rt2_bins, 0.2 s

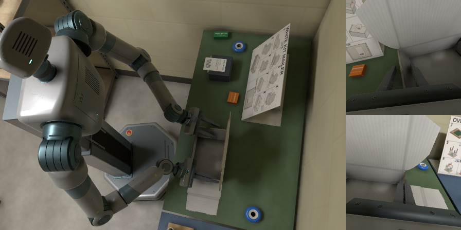R 535 -262 43, 86 -23 -45, -25 -97 0, 2. L 553 -22 48, 70 -19 -68, -31 -95 -5, 50. Camera 573 -472 1483, -15 36 -92, 98 -3 -17

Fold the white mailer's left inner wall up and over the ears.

0 128 128 128 128 128 128 255 128 128 128 128 128 128 155
